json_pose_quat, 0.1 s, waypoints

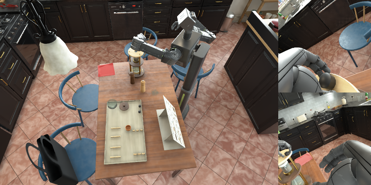R 301 -343 448, 8 86 -50, 100 -9 0, 27, tips 13 20 105, 18 59 106, 3 59 106, -11 60 102, -23 61 92. L 532 12 345, -2 1 -100, -85 53 2, 30, tips 12 -18 105, 20 -62 106, 5 -60 105, -8 -34 50, -18 -33 45. Base. Camera -268 1220 1516, 32 -49 -81, -84 -55 0
{"right": {"position": [0.301, -0.343, 0.448], "rotation": [0.337, -0.639, -0.586, -0.368], "gripper": 0.027, "thumb": [0.013, 0.020, 0.105], "index": [0.018, 0.059, 0.106], "middle": [0.003, 0.059, 0.106], "ring": [-0.011, 0.060, 0.102], "little": [-0.023, 0.061, 0.092]}, "left": {"position": [0.532, 0.012, 0.345], "rotation": [0.005, 0.484, -0.875, -0.007], "gripper": 0.030, "thumb": [0.012, -0.018, 0.105], "index": [0.020, -0.062, 0.106], "middle": [0.005, -0.060, 0.105], "ring": [-0.008, -0.034, 0.050], "little": [-0.018, -0.033, 0.045]}, "base": [0.000, 0.000, 0.000]}

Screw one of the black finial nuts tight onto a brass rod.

{"right": {"gripper": 0.028, "thumb": [0.013, 0.019, 0.105], "index": [0.019, 0.058, 0.106], "ring": [-0.011, 0.059, 0.102]}, "left": {"position": [0.535, 0.011, 0.346], "rotation": [0.001, 0.619, -0.785, -0.003], "gripper": 0.029, "index": [0.020, -0.061, 0.106], "middle": [0.005, -0.059, 0.104], "ring": [-0.008, -0.035, 0.051], "little": [-0.018, -0.033, 0.047]}}
